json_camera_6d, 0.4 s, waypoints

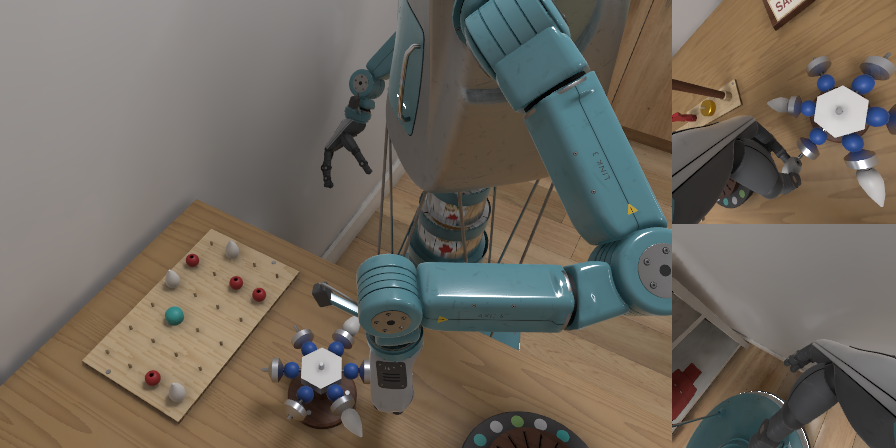R 27 -115 1502, 24 97 -5, -81 23 54, 96, tips 15 -12 123, 21 106 124, 4 106 125. L 81 200 841, 21 10 97, 1 -99 10, 8, tips 15 -30 124, 16 -63 126, 6 -44 66. Base. Camera 1598, 0 -67 -74
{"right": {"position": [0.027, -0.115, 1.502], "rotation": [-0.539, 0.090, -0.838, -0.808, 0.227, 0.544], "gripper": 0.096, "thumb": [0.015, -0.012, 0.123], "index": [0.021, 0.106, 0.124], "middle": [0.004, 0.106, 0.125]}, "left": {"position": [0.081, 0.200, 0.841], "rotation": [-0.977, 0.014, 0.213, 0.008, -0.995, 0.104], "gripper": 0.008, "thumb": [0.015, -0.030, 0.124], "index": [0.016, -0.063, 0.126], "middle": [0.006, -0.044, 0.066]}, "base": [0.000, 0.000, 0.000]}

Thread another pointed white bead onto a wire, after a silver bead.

{"right": {"position": [0.027, -0.115, 1.502], "rotation": [-0.539, 0.090, -0.838, -0.808, 0.227, 0.544], "gripper": 0.096, "thumb": [0.015, -0.012, 0.123], "index": [0.021, 0.106, 0.124], "middle": [0.004, 0.106, 0.125]}, "left": {"position": [0.080, 0.200, 0.841], "rotation": [-0.972, 0.094, 0.216, -0.073, -0.992, 0.105], "gripper": 0.000, "thumb": [0.015, -0.035, 0.123], "index": [0.016, -0.058, 0.125], "middle": [0.006, -0.044, 0.066]}, "base": [0.000, 0.000, 0.000]}
